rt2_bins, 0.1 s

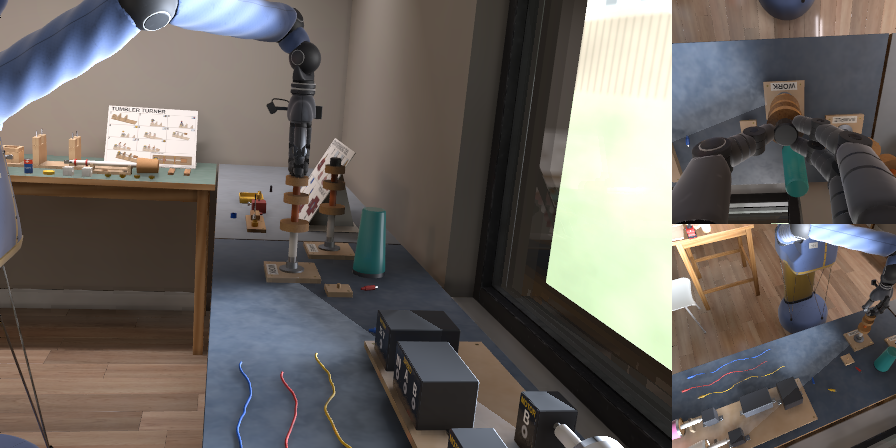R 872 -59 279, 0 0 -100, 10 99 0, 19, tips 0 -22 176, 15 20 178, -15 19 178. Base. Camera 684 -1747 529, 17 96 -22, 99 -15 7

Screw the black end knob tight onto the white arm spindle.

0 127 128 128 128 128 91 247 128 128 128 128 128 128 128 128 128 128 128 128
